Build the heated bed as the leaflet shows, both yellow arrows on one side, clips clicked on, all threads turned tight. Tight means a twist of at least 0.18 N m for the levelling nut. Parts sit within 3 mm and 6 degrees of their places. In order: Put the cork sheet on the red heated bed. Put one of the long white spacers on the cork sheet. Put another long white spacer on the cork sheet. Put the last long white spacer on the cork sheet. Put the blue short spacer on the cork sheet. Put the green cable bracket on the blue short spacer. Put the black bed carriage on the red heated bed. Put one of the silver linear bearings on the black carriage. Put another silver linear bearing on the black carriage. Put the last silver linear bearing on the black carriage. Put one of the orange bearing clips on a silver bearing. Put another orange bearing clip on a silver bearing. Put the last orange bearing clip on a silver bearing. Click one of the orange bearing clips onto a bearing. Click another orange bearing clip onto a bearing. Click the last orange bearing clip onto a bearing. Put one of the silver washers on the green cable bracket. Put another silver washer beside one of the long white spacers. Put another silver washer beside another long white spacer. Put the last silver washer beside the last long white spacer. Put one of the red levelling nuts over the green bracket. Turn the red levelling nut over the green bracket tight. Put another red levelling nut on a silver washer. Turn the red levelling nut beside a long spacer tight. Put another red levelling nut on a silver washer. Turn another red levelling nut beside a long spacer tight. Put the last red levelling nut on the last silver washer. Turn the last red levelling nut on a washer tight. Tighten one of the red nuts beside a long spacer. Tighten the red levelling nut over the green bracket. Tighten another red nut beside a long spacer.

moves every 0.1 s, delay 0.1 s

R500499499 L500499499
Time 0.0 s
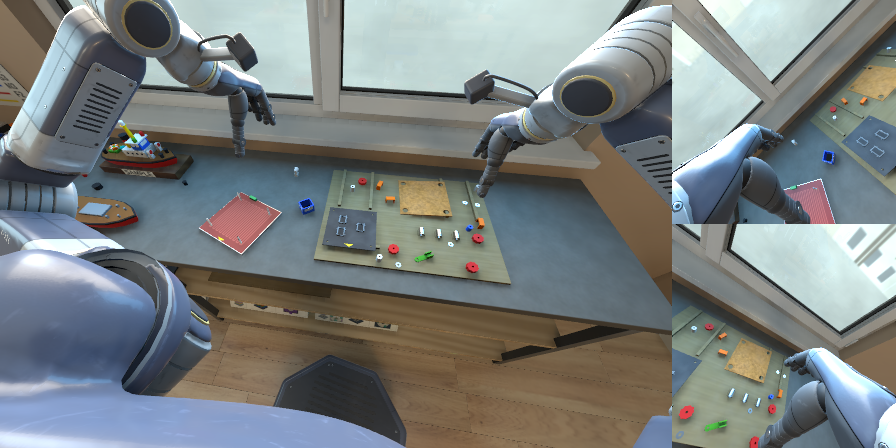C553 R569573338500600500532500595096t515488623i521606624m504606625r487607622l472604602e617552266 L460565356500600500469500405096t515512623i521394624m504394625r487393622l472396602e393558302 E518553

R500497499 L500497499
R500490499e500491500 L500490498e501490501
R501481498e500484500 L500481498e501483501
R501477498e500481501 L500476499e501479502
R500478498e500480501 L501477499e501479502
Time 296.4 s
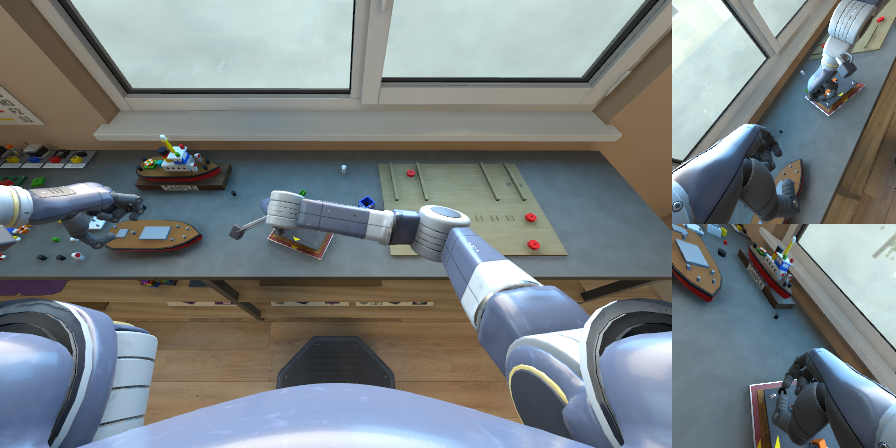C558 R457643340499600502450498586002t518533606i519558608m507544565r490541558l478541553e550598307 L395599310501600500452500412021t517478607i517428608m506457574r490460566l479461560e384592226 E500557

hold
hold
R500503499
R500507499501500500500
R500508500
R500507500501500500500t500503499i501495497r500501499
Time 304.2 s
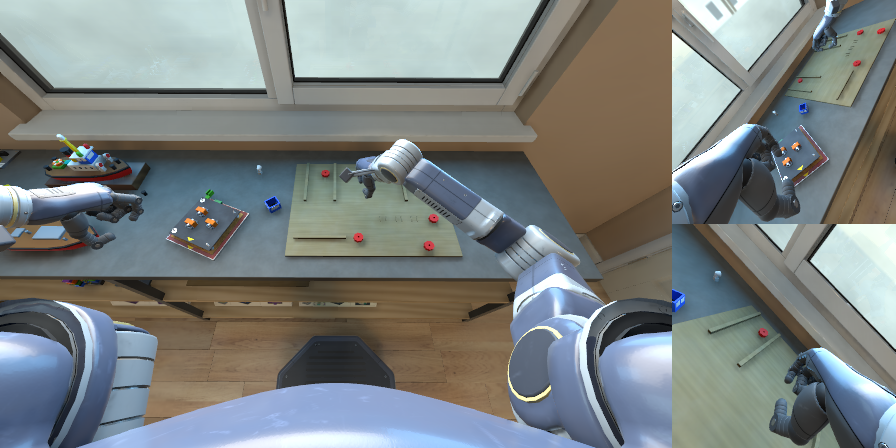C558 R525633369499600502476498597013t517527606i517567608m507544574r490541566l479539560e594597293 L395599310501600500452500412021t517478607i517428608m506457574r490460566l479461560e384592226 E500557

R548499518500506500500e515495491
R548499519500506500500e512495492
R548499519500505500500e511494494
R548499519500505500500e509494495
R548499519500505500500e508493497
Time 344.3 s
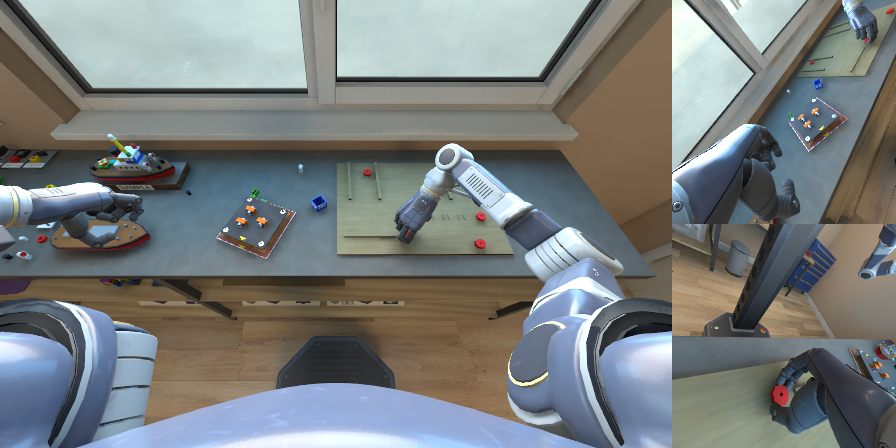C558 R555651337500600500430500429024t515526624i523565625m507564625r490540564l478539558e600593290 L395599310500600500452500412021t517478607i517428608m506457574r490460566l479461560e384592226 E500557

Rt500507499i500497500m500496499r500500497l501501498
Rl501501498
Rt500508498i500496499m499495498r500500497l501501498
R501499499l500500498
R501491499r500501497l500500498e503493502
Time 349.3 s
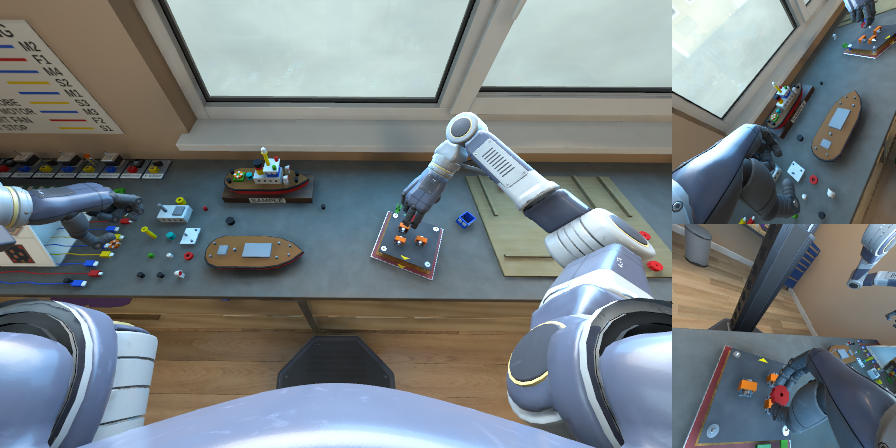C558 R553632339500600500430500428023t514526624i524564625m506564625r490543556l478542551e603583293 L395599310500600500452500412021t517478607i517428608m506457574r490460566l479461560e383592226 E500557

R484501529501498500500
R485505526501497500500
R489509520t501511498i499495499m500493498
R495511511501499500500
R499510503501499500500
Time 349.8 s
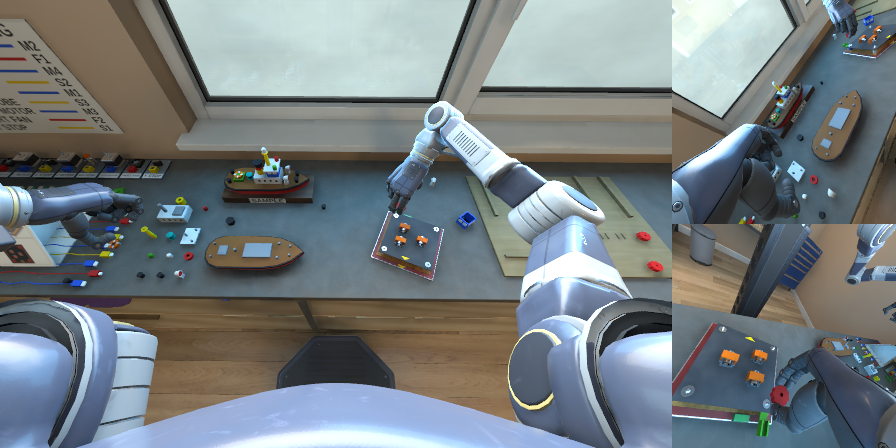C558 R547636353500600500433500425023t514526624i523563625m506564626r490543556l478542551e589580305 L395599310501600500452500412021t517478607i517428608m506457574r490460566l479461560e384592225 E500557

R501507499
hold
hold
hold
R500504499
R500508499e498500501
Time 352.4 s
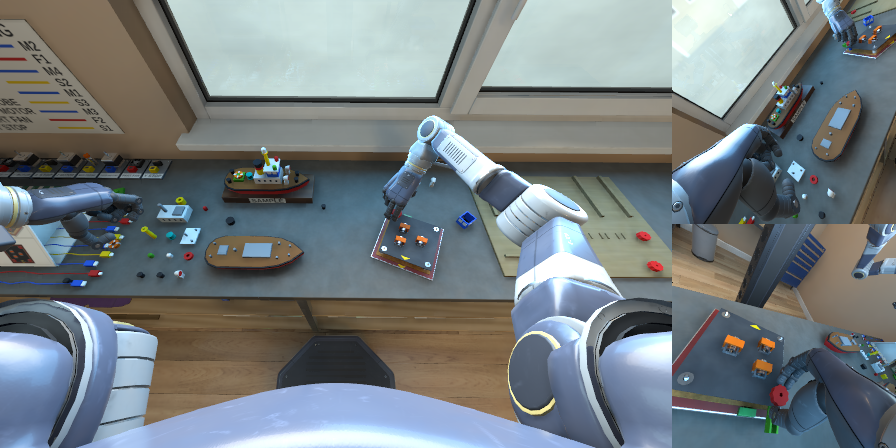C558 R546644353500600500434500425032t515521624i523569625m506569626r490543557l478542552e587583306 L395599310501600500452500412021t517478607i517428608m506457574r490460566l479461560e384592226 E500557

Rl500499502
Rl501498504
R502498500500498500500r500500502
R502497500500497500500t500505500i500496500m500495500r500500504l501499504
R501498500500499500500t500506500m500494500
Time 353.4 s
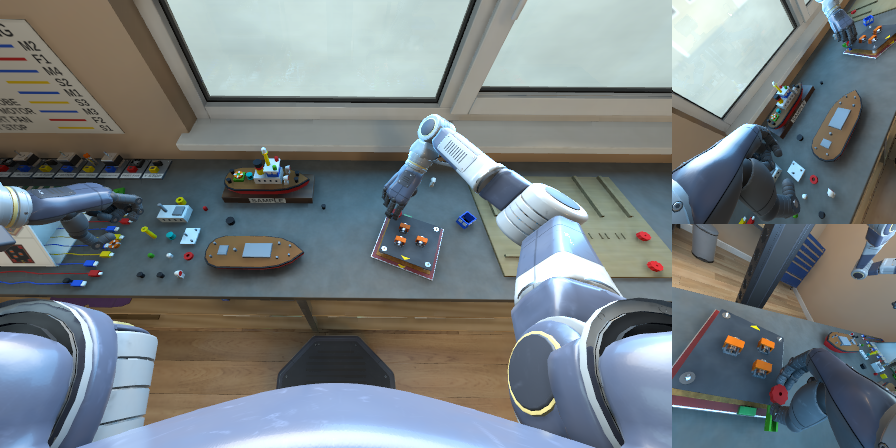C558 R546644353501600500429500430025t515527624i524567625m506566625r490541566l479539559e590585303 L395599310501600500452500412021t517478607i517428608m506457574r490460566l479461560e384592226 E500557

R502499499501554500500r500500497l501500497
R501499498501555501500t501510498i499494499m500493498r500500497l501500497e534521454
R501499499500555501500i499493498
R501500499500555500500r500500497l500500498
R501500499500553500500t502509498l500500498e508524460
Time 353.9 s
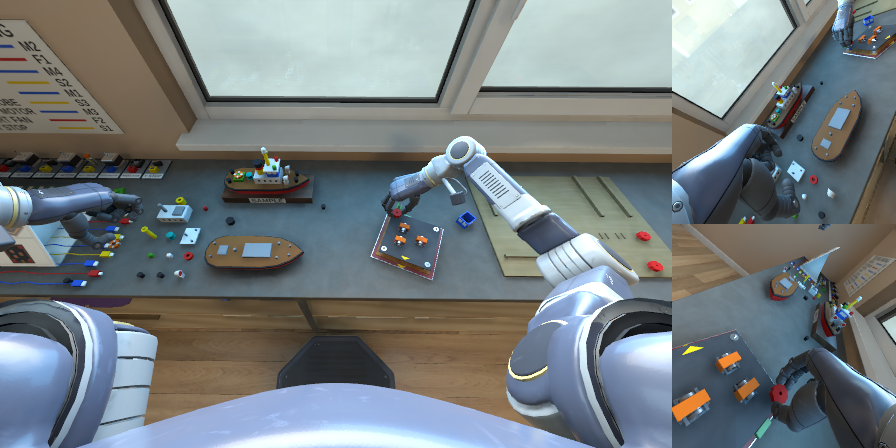C558 R546644353500600499402501522023t514528624i524566625m506566625r490540561l480539555e606596280 L395599310501600500452500412021t517478607i517428608m506457574r490460566l479461560e384592226 E500557

R501500499501550500500t502507498i499495499m500495498r500501497l500500498e499526467
R501500499501548500500l500501498
R500499499500548500500r500501498
R500499499500549500500t501509498
R500499499500551500500t501510498i499494498m500494498r499501498l500501499
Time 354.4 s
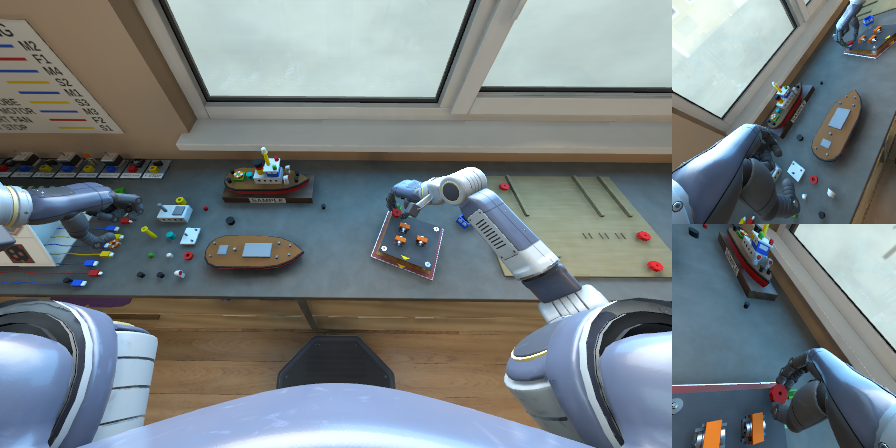C558 R546644353500600499460501591023t515527624i524566625m506565625r490541558l479540552e601608268 L395599310501600500452500412021t517478607i517428608m506457574r490460566l479461560e384592226 E500557

R501499499500553500500
R501499500500555499500l500501499e465515522
R501499500500556499500t502511497r500501499l500501499
R501499500500556499500e464500538
R501499499500548499500t501507499i500497500m500497499
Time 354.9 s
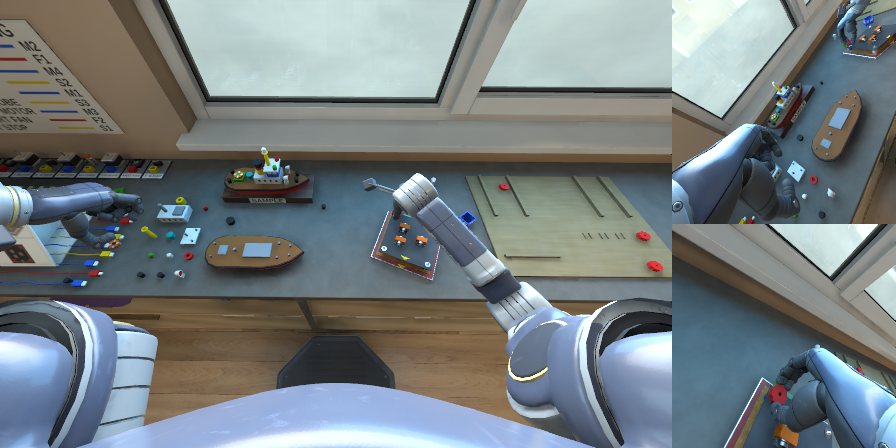C558 R547644354499600500556501583023t515527624i523565625m506564625r490542556l478541551e583616279 L395599310500600500452500412021t517478607i517428608m506457574r490460566l479461560e384592226 E500557

R501498499500527499500t500501500i500499500m500499500r500499500l500500501
R501497499500509500500t500499500i500502500m500502500l500499501
R501496499500501500500t500498500i500503500m500503500
R500495499500490500500t501497500i500504500m500504500
R500498500499469500500m500504500e522500483
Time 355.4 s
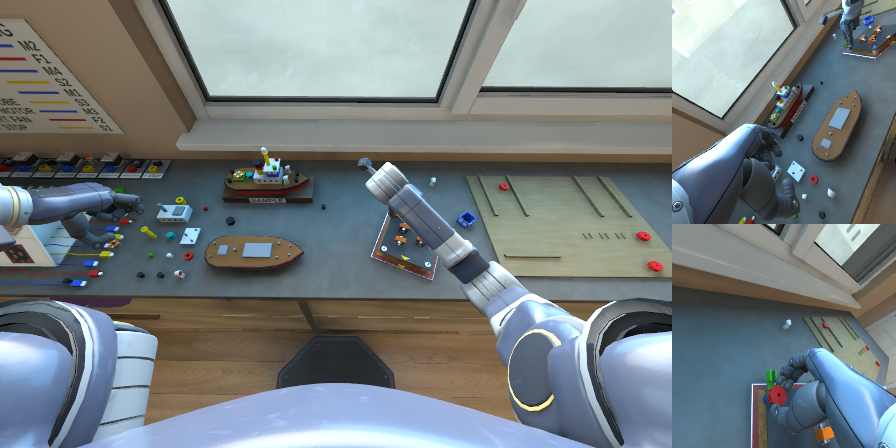C558 R547643353500600501581500559027t514525625i524567625m506566625r490542556l478541551e578615284 L395599310500600500452500412021t517478607i517428608m506457574r490460566l479461560e384592226 E500557

R501500499499452500500i500502500m500504500r500499502l501500502
R502500498500445500500r500499506l501499505e535498465
R501500498501444500500i500501500r500499505
R500500499501444500500i500501500l500499502e535484479
R500499499500445501500r500501504l500500502
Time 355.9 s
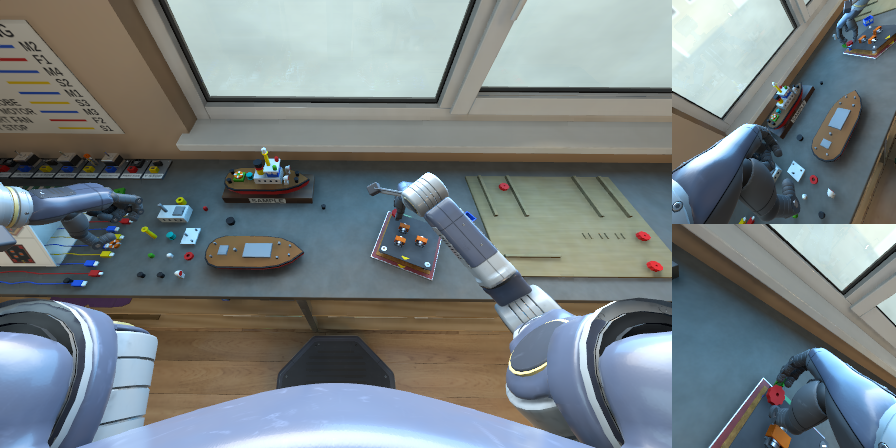C558 R547642354500600500511500599033t515522625i524570625m506571625r490540561l478540555e593614270 L395599310501600500452500412021t517478607i517428608m506457574r490460566l479461560e384592226 E500557

R501499499500448501500
R501500500500451501500
R501500500500452501500r500500502l501500502
R500499500500451501500r500499501
R500498500500449501500r500499501
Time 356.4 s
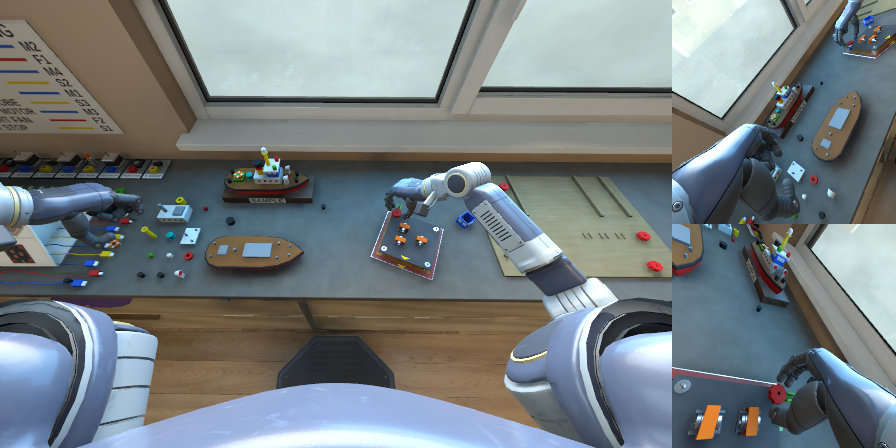C558 R547643353501600500425501566034t515522625i524571625m506571625r490541565l478540558e606601272 L395599310501600500452500412021t517478607i517428608m506457574r490460566l479461560e384592226 E500557

R500498500500447501500
R500499499500445501500l500499501
R500499499501444501500e474475548
R500499499501444500500
R500499499500445500500
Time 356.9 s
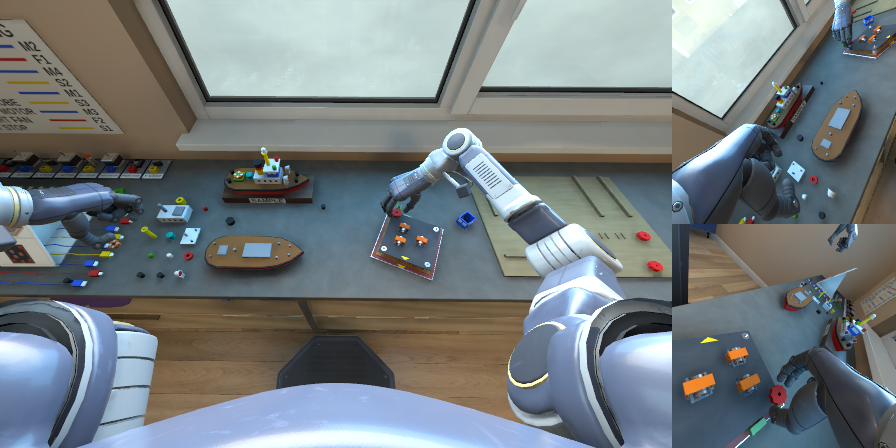C558 R546642353500600500404500472034t515522625i524571625m506571625r490540566l479539560e598590294 L395599310500600500452500412021t517478607i517428608m506457574r490460566l479461560e384592226 E500557

R500499499500462500500
R500499499500484500500
hold
hold
hold
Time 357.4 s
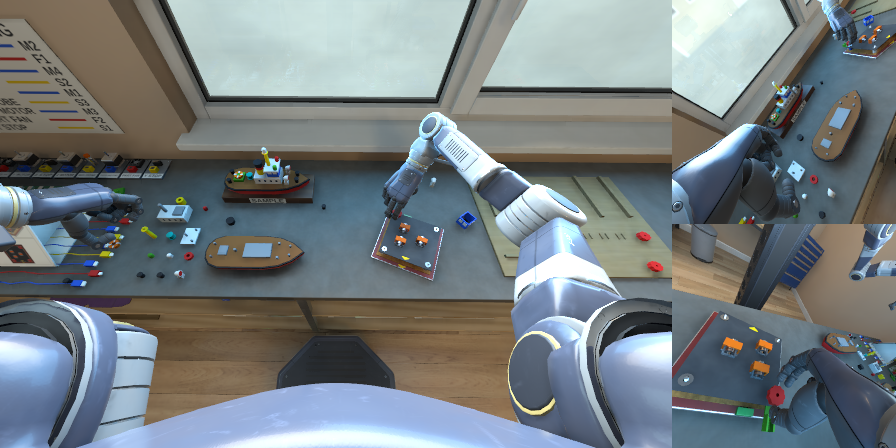C558 R546642353499600500434499425034t515522625i524571625m506571625r490540566l478539560e587583306 L395599310501600500452500412021t517478607i517428608m506457574r490460566l479461560e384592225 E500557

hold
hold
R501501499
hold
hold
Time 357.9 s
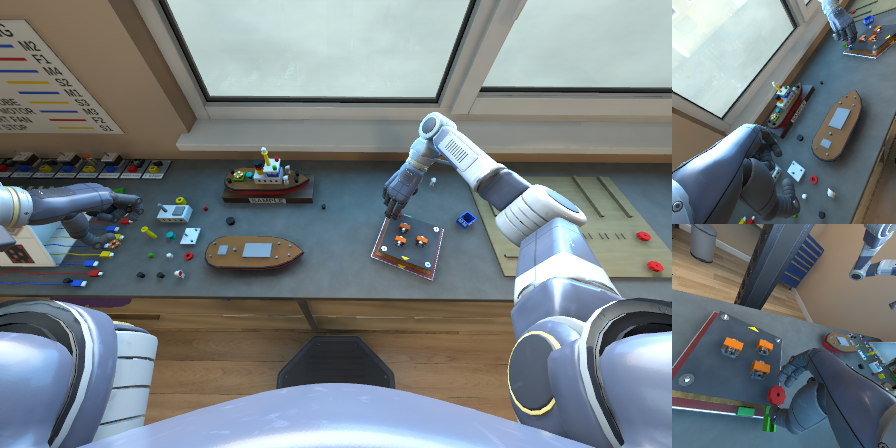C558 R546642353500600500433500425034t515522625i524571625m506571625r490540566l478539560e587584306 L395599310501600500452500412021t517478607i517428608m506457574r490460566l479461560e384592226 E500557

hold
R501502499501499500500t500506500i500495500m500495500
R501504499501498500500
R501503499500499500500i500495500m500495500
R500501499500505500500t500504499i500499500m500498499
R501500499500524500500t500507498i499498499m500497498r500500498l501501498e519506486
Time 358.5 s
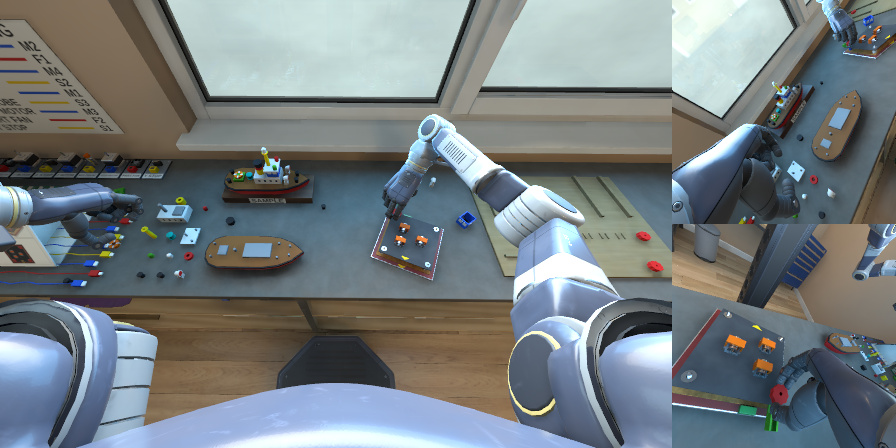C558 R547644353500600500435500424025t515527625i524567625m506567626r490540566l478539560e586584306 L395599310501600500452500412021t517478607i517428608m506457574r490460566l479461560e384592226 E500557

R501500499500544500500t501508498r500500497
R501499499500554500500t501508498i499496499m500497499l501501497
R501499499500556501500t502508498m500496499r500500497l501500497e532524454
R501499499500556501500t502506498m500497499r500500497
R501499499500555500500r500500497l500500498
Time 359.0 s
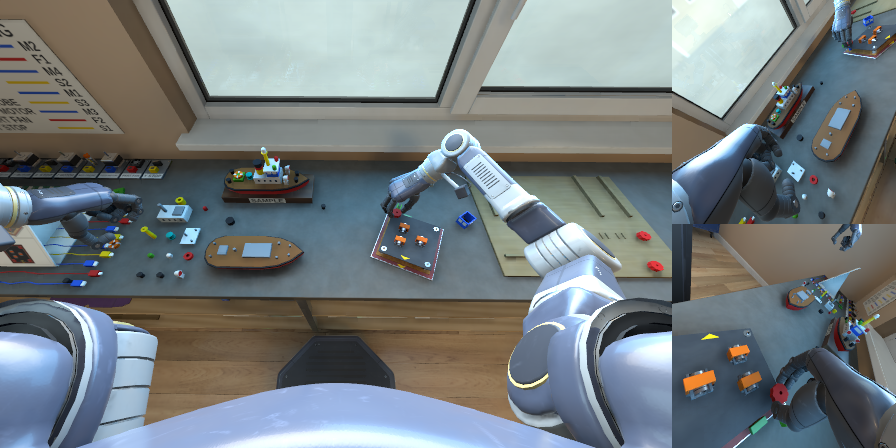C558 R547644353500600500400500502023t515529624i524567625m506567625r490540562l479540556e603595284 L395599310500600500452500412021t517478607i517428608m506457574r490460566l479461560e383592226 E500557

R500500499500553500500t501507499i499495499m500496499r500500497l500500498e505526459
R500499499500551500500t501509498i499494498m500495498l500500498
R500499499500550500500m500495499r500501497l500501498e491524475
R500499500501549500500l500501498
R501499500501550500500
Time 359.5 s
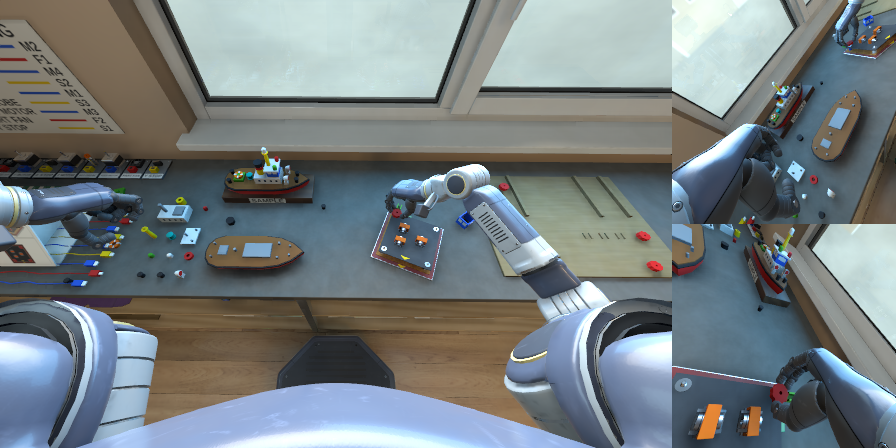C558 R546644353500600500445500584023t515529624i523567625m506566625r490541558l479540553e601609267 L395599310500600500452500412021t517478607i517428608m506457574r490460566l479461560e384592226 E500557

R501499500500553500500m500496499r499501499l500501499
R501499501500555500500
R501499501500556499500e467511525
R502499500500557499500r500501499l500501499
R502499500500557499500e467496540
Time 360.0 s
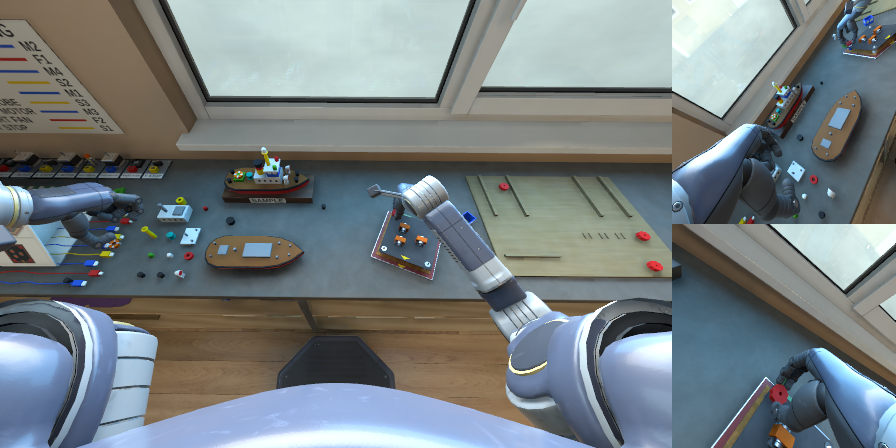C558 R546644354499600500541500591023t515528624i523566625m506566625r490542557l478541552e584618275 L395599310500600500452500412021t517478607i517428608m506457574r490460566l479461560e384592226 E500557

R501499500500544499500t501506499i500498500m500499500
R501498500500523499500t500501500i500501500m500501500r500499501l500499501
R502496499t501499500i500502500m500502500
R502495499499500499500t501498500i500503500m500503500
R501496500499486499500t501497500i500503500m500503500
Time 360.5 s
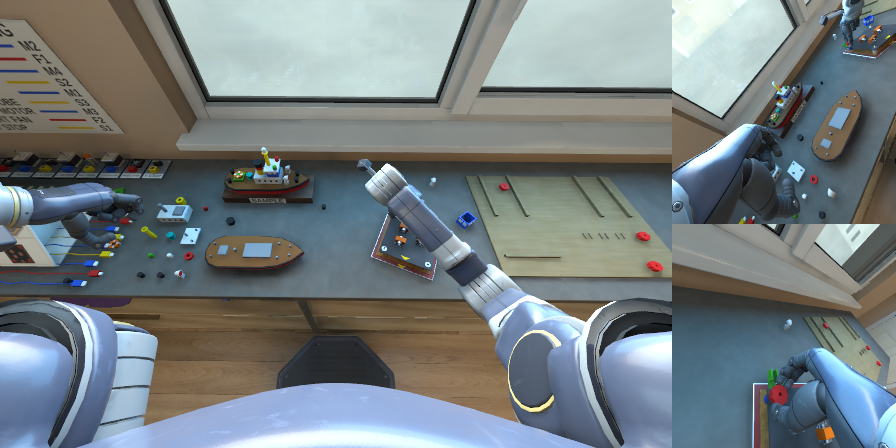C558 R547643353500600501581500559026t514526624i524567625m506567625r490541557l478541552e577616283 L395600310501600500452500412021t517478607i517428608m506457574r490460566l479461560e384592226 E500557

R501499500499464500500t500498500i500501500e523503478
R501500498499449500500t500498500i500501500m500502500r500500503l501499502
R501500498500445500500m500502500r500499504l501499504e533499466
R500500498500444500500i500502501l501499503
R501500499500444500500r500499505l501498503
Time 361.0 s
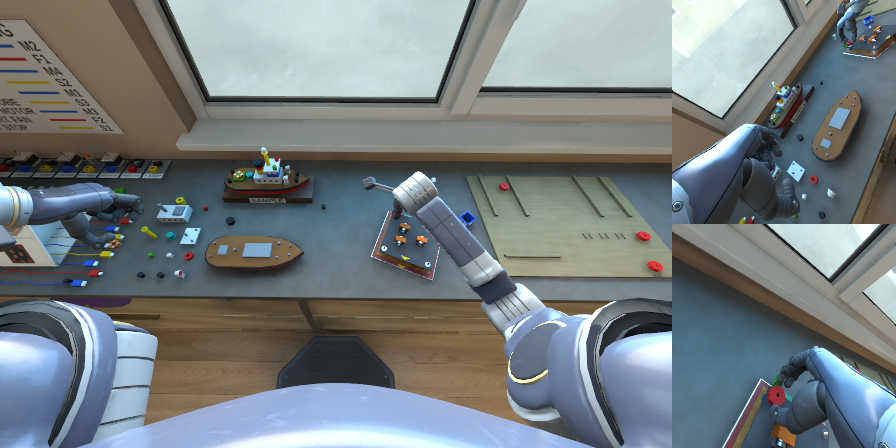C558 R546642354500600500527500596032t515523624i524569625m507571625r490541560l478540554e589617272 L395599310501600500452500412021t517478607i517428608m506457574r490460566l479461560e384592226 E500557

R501499499500445501500r500500504l501498503e534477493
R501500499500448501500
R501500499500449501500r500500502
R501499500500449501500l500501501
R501498500500449501500r500500501
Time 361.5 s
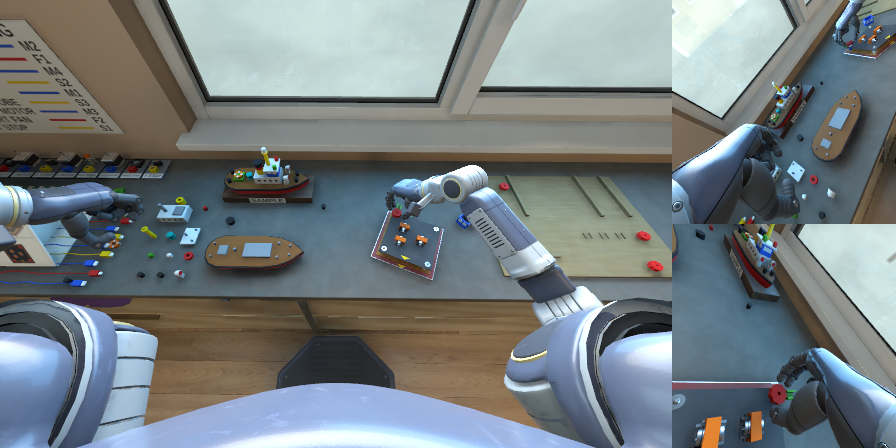C558 R547643353501600500434501575033t515523624i524571626m507571625r490540565l479538558e604605270 L395599310501600500452500412021t517478607i517428608m506457574r490460566l479461560e383592226 E500557

R500499500500447501500l500501501
R500499500500445501500
R500499500500445500500e479473548
R500499499500445500500
R500499499500444500500
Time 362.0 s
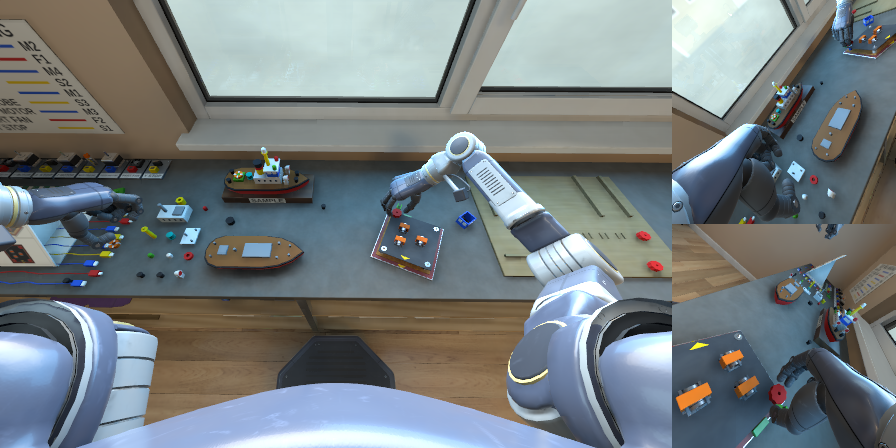C558 R547643353501600500403501474033t515523624i524571626m507571625r490540566l479539559e596590295 L395600310500600500452500412021t517478607i517428608m506457574r490460566l479461560e384592226 E500557

R500499499500449501500t500505500i500494500m500495500
R500501499500469500500
R501504499501489500500m500495500
R502504499501499500500t501504499i500498499
R502502499500507500500t501508498i500496499m500497499r500501498l500500498e505500498
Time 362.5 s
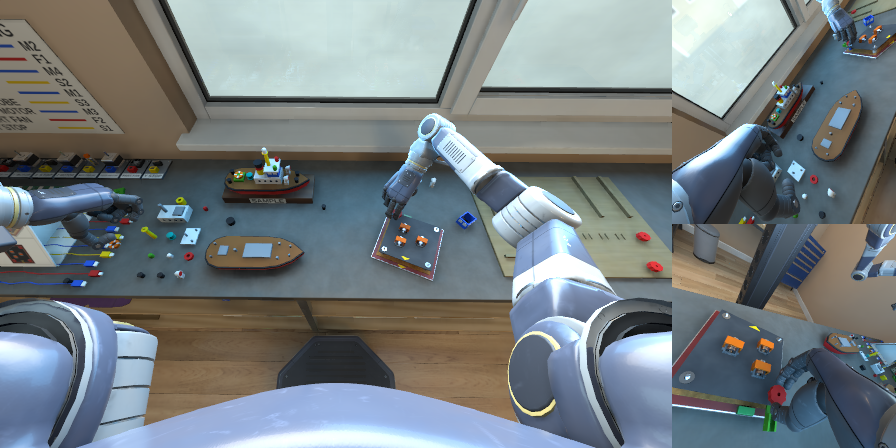C558 R547643353500600500435500424025t515527624i524566626m507566625r490540566l479539559e586585305 L395600310501600500452500412021t517478607i517428608m506457574r490460566l479461560e384592225 E500557

R502501499500527499500t501509498r500500497
R501501499500546499500t501510498i499495499m500496498l501500497
R501501499500554500500t502510498i499494499m499495498r500500497e534525457
R501500499501556501500m499494498r500500497l501501498
R501500499501556501500l500500498e524525451
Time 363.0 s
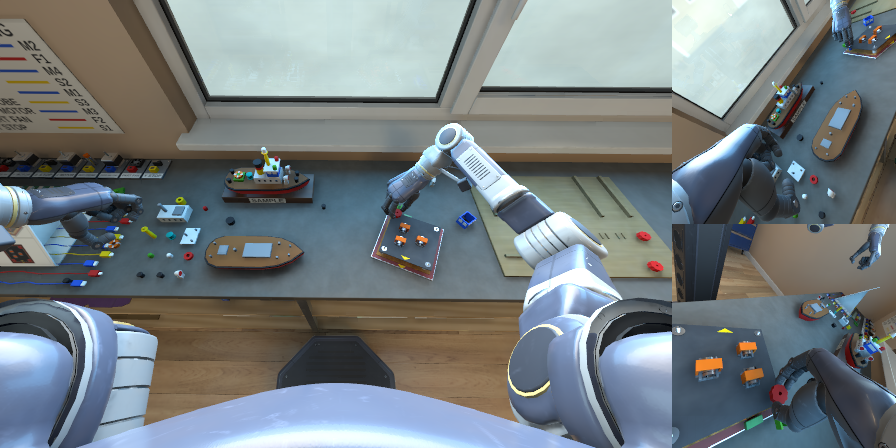C558 R547644353501600500404501472022t514528624i524566625m506566625r490540563l479539556e597591294 L395599310501600500452500412021t517478607i517428608m506457574r490460566l479461560e384592226 E500557

R501501499500556501500i499493498r500500497l500500498
R501501499500553500500
R501501499501550500500t503508498i499494498m500496499r500501497l500501498e504516469
R501501500501549500500i498495499l500501498
R501500500501548500500r500501498
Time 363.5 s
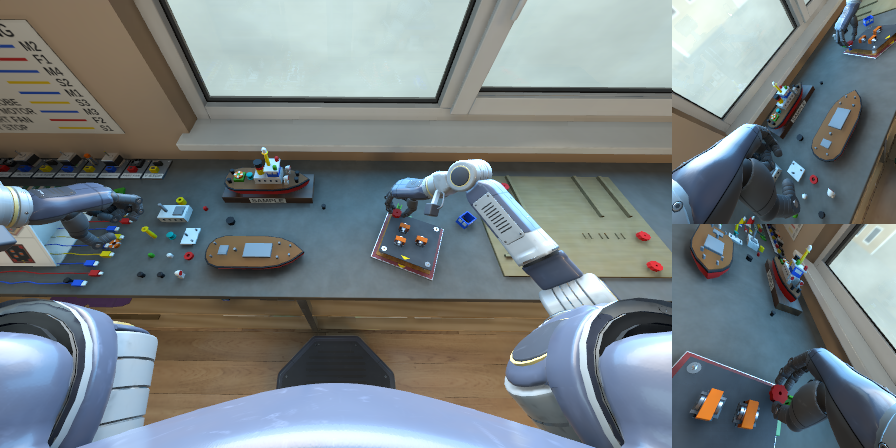C558 R547644353501600500431501572022t514528624i524566625m506566625r490541558l479540553e605604270 L395599310501600500452500412021t517478607i517428608m506457574r490460566l479461560e384592226 E500557

R500500500501550500500t502509498i498494499l500501499
R501500500500553500500r499501499l500501499
R501500500500555500500
R501500500500556499500r500501499l500501499e465514523
R501500500500556499500t501508498i500496498m501498499r500501499
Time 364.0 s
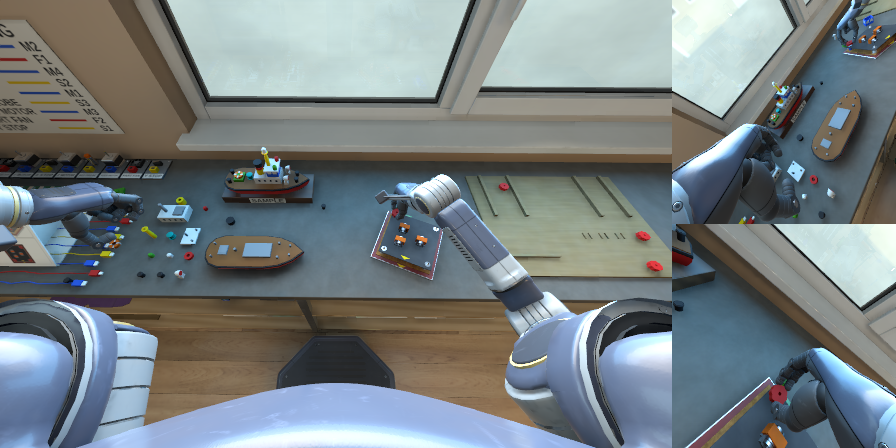C558 R546644354499600500521501598022t515528624i523565626m506565625r490542557l478541551e589616272 L395599310500600500452500412021t517478607i517428608m506457574r490460566l479461560e384592226 E500557

R502501500500556499500t501507499i500496499e465499538
R501500499500545499500t501504500i500498500m500499500
R501498499500523499500t501501500i499501501m499500500r500499501
R502498499500507499500t501499500i499502500m499501500
R502496499500500499500t501498500i499503500m500503500
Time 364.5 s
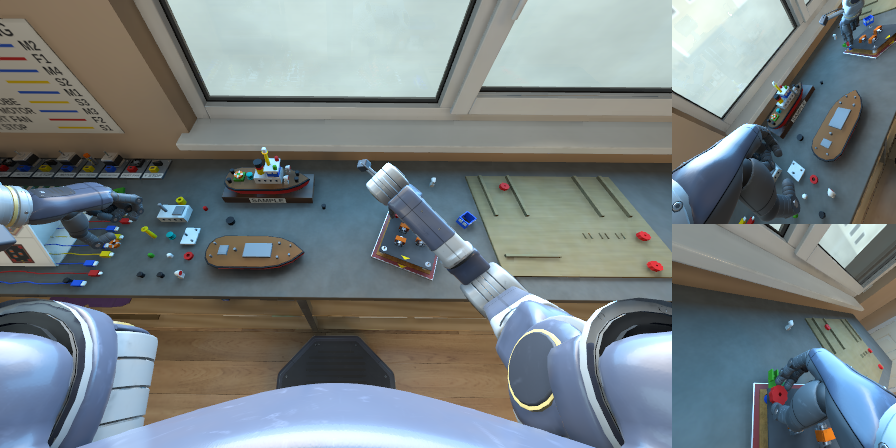C558 R547643353500600500581500559025t514526625i524566626m506566625r490542556l478542551e578615284 L395599310501600500452500412021t517478607i517428608m506457574r490460566l479461560e384592226 E500557

R501496499500486500500t501497500i500504500m500505500
R501498499500464500500i500504500e524502477
R501500499500450500500i500504500r500500503l500499501
R501500499500445500500r500499504l501498505e534498466
R500499499500444500500i501501500l500498504
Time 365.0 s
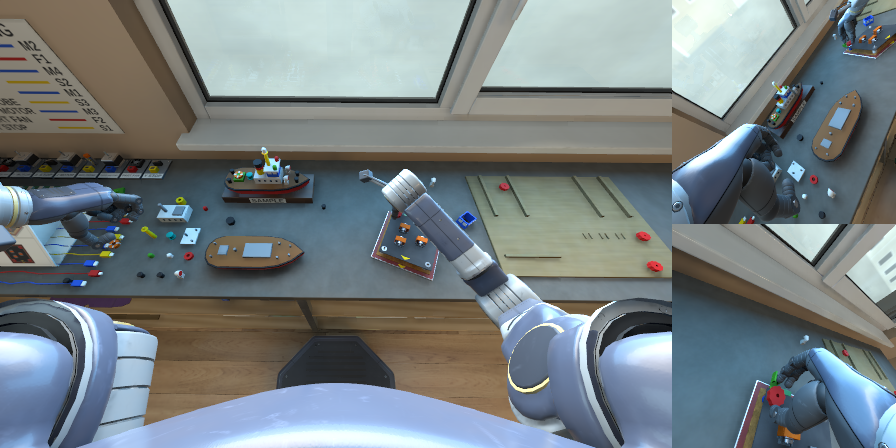C558 R547643354500600500547500588032t515523625i523571626m506570625r490541557l478542551e586616275 L395599310501600500452500412021t517478607i517428608m506457574r490460566l479461560e384592226 E500557

R500499499500444500500r500499505l501498506e535483482
R500499499500446501500r500500504
R501500499500449501500r500500504l501499504
R501500499500451501500m501501501
R501499500500451501500r500500502l500500501
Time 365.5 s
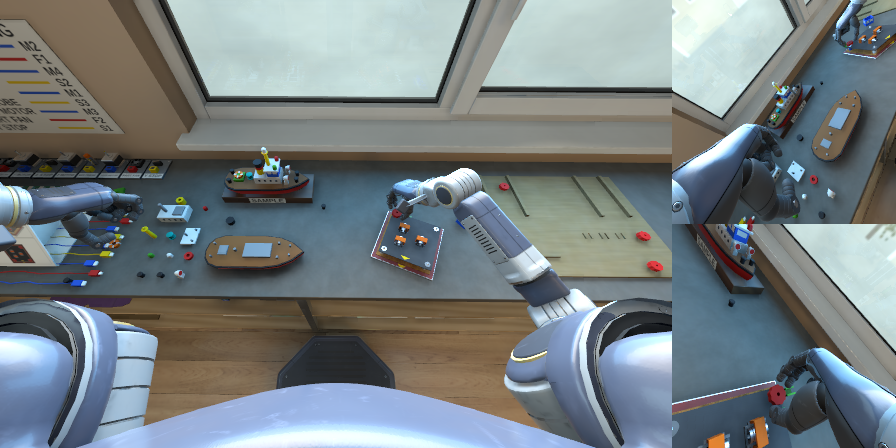C558 R547643353501600500442501581033t515523625i524572626m506571625r490540565l479539559e605604270 L395599310501600500452500412021t517478607i517428608m506457574r490460566l479461560e384592226 E500557

R501498500500451501500m500501500
R500498500500449501500
R500499500500446501500
R500499500500445501500e480475547
R500499499501445501500
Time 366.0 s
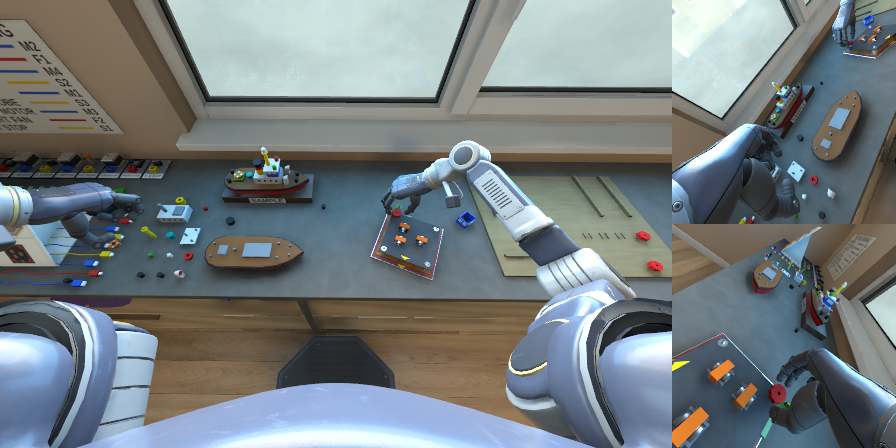C558 R547643354501600500400501509034t515523625i524572626m506572625r490540566l479539559e603595285 L395599310500600500452500412021t517478607i517428608m506457574r490460566l479461560e383592226 E500557

R500499499501444500500
R500499499500447500500
R500498499500466500500e474482526
R500499499500487500500
hold
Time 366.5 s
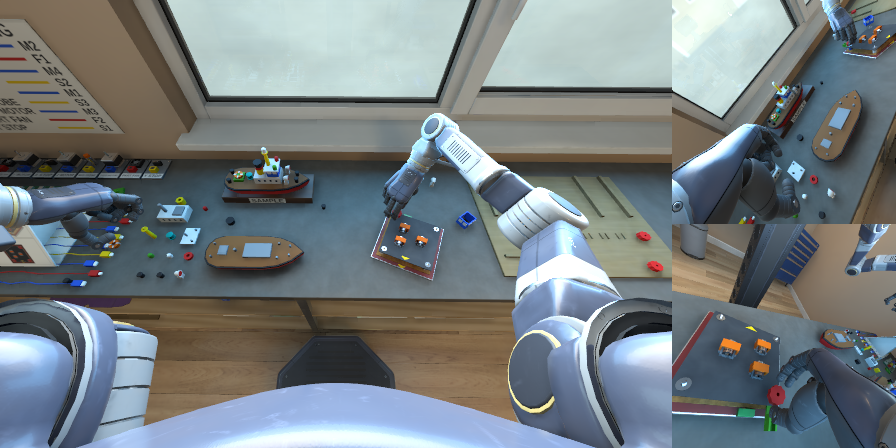C558 R546642353500600500432500427034t515523625i524572626m506572625r490540566l479539559e588583305 L395599310501600500452500412021t517478607i517428608m506457574r490460566l479461560e384592225 E500557

hold
hold
hold
R501503499500499499500t500506500i500494500m500495500
R501505499
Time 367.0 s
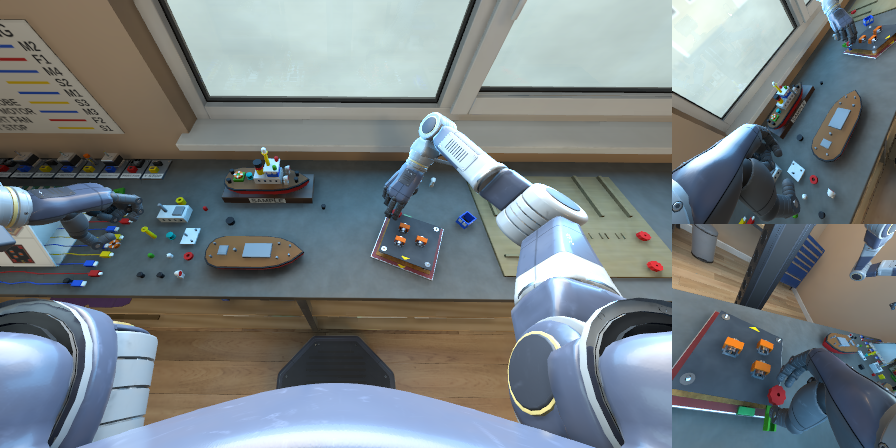C558 R546642353500600500434500425034t515523625i524572626m506572625r490540566l479539559e587583306 L395599310500600500452500412021t517478607i517428608m506457574r490460566l479461560e384592226 E500557

Rm500495500
R501501499501505500500t501504499i499497499m500499500
R501500499501525500500t501508498i499496499m500498499r500500498l500501499
R501500499500545500500t501511497i499494498m500496498r500500497l501500497e533519468
R502500499500553501500l501501497
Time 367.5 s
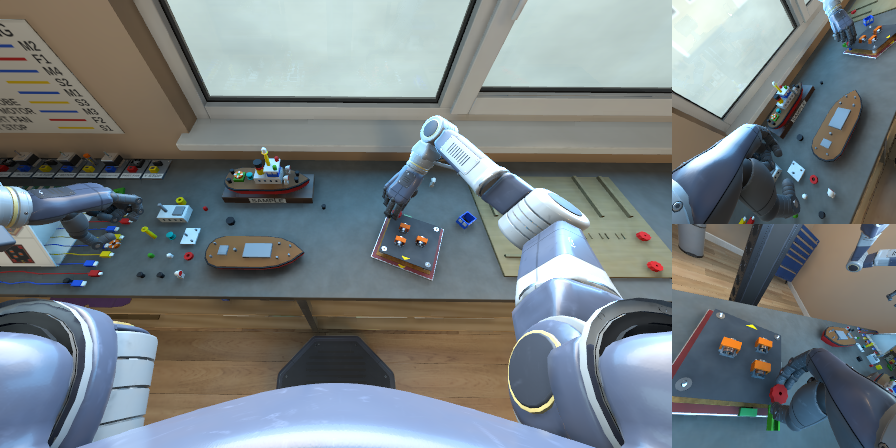C558 R547644353501600500418501443023t514528624i524566626m506567625r490540565l479539559e594588299 L395600310501600500452500412021t517478607i517428608m506457574r490460566l479461560e384592225 E500557

R501500498501555501500t501507498i499496499m500498499r500500497
R501499499501556500500i499495499m500497499r500500497l501500498e525523452
R501499499500555500500t502508498l500500498
R500500500500552501500t502509498i499493498m500495499r500500497l500500498
R500500500500550501500l500500498e505515470
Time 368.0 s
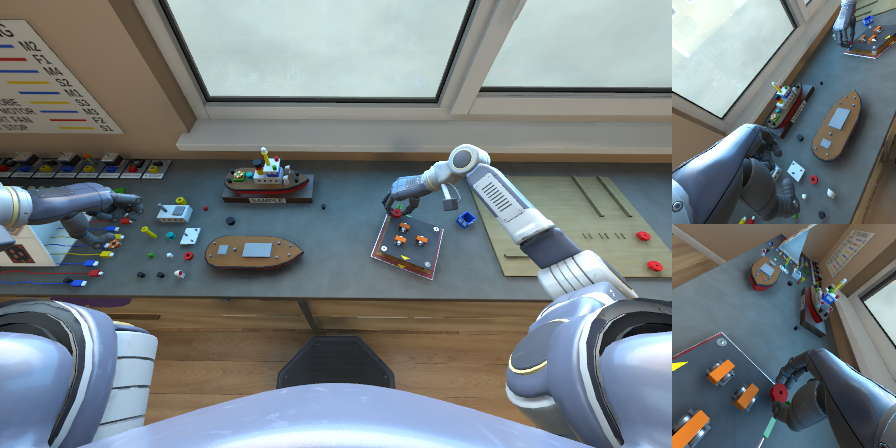C558 R547644353501600500409501541023t514529624i524567626m506567625r490540561l479540555e606600275 L395599310501600500452500412021t517478607i517428608m506457574r490460566l479461560e384592226 E500557

R500499499500548500500m500496499r500501497l500501498
R500500500500547500500i499494499l500501498
R501499500501548500500r500501498l500501498
R501499500501550500500r499501498
R501499501500553500500m500497499l500501499
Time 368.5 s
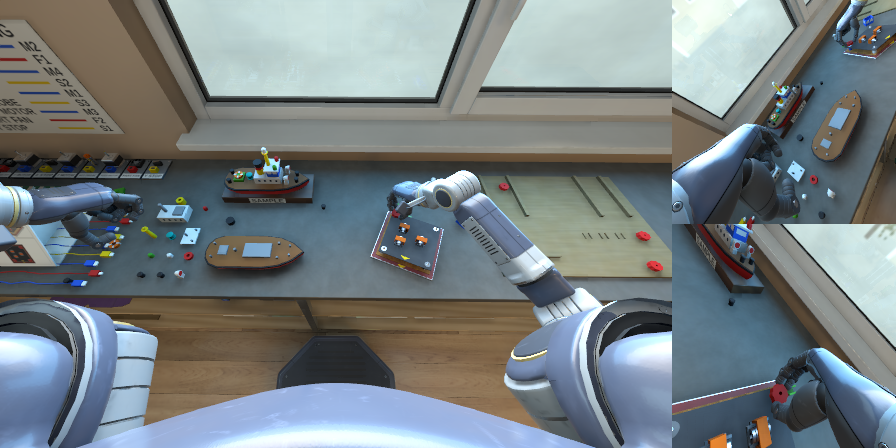C558 R546644353500600500476500597022t514528624i524566626m506566625r490541557l479541552e599611268 L395599310500600500452500412021t517478607i517428608m506457574r490460566l479461560e384592226 E500557

R502499501500555500500t502509498i499496499m500498499r499501499e465516522
R502500500500556499500t503507498i499497499m500499499r500502499
R502500500500556499500t503506499r500501500e465501537
R502499500500549499500t501504499i499498499
R502498500500529499500t500501500i500499500m500500501r500499500
